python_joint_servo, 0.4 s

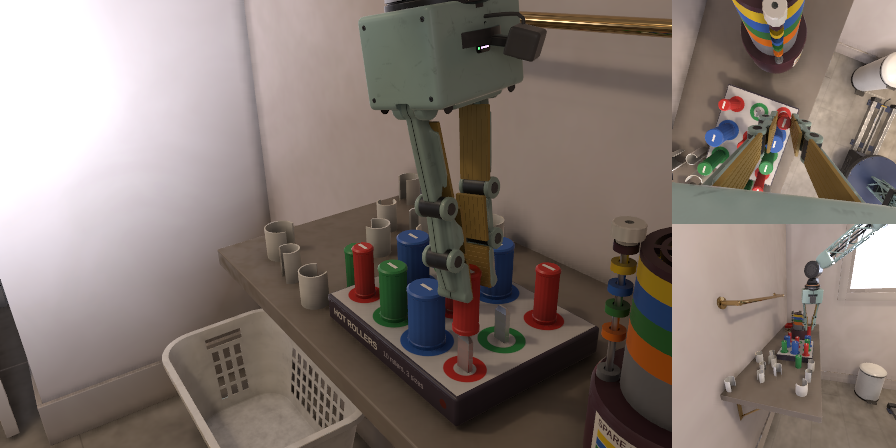R joints 19 57 64 -8 55 64, 984 -364 158, 3 -13 -99, -98 -21 0, 26. Torso joints 154. Camera 635 -748 439, 44 80 -41, 86 -51 -7
arm.servo_j([0.326, 0.997, 1.115, -0.142, 0.962, 1.114])
arm.gripper.move(0.026)
torso.move(0.154)

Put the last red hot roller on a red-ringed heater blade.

arm.servo_j([0.326, 1.011, 1.122, -0.145, 0.943, 1.127])
arm.gripper.move(0.000)
